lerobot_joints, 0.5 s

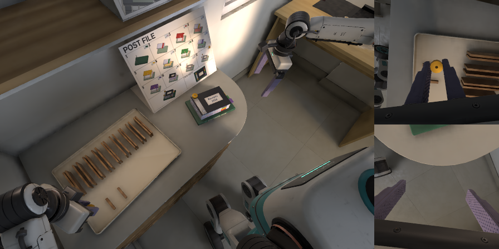R joints 121 29 -122 83 -61 79 -25, 522 -184 933, 0 0 -100, 93 -37 0, 121. L joints 107 96 -92 92 88 -105 -57, 327 593 917, 0 0 -100, 80 60 0, 23. Torso joints 280. Camera 208 351 1507, 39 -23 -89, -42 -91 5
{"right_j1.pos": 120.8, "right_j2.pos": 28.8, "right_j3.pos": -121.9, "right_j4.pos": 82.9, "right_j5.pos": -61.1, "right_j6.pos": 79.3, "right_j7.pos": -24.7, "right_grip.pos": 95, "left_j1.pos": 107.2, "left_j2.pos": 95.9, "left_j3.pos": -92.3, "left_j4.pos": 92.0, "left_j5.pos": 88.5, "left_j6.pos": -104.6, "left_j7.pos": -57.3, "left_grip.pos": 18, "t1.pos": 279.7}

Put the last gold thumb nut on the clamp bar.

{"right_j1.pos": 120.8, "right_j2.pos": 28.8, "right_j3.pos": -121.9, "right_j4.pos": 82.9, "right_j5.pos": -61.1, "right_j6.pos": 79.3, "right_j7.pos": -24.7, "right_grip.pos": 95, "left_j1.pos": 104.4, "left_j2.pos": 88.2, "left_j3.pos": -90.6, "left_j4.pos": 103.5, "left_j5.pos": 93.4, "left_j6.pos": -103.3, "left_j7.pos": -3.1, "left_grip.pos": 12, "t1.pos": 279.7}
